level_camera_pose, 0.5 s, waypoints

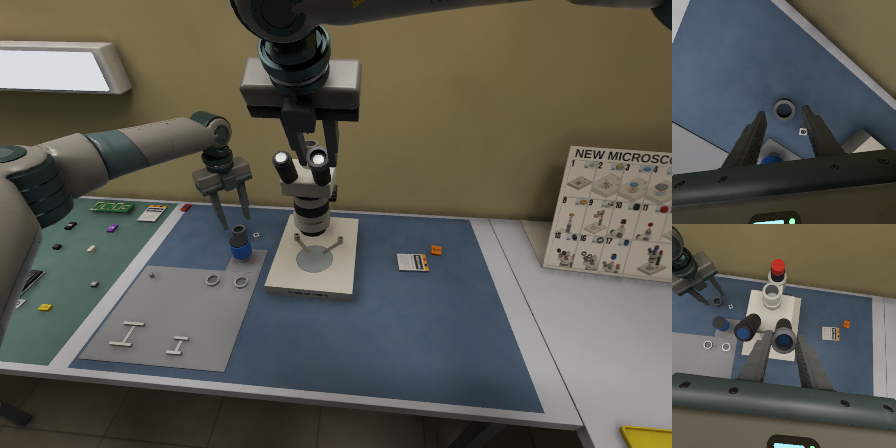R -28 229 426, 6 86 50, 99 0 -11, 36. L -279 533 632, 0 100 0, 77 0 64, 56. Base. Camera 579, 0 66 75, 100 0 0
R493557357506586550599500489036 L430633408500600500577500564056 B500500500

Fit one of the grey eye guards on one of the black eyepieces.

R493558357506586550599500489026
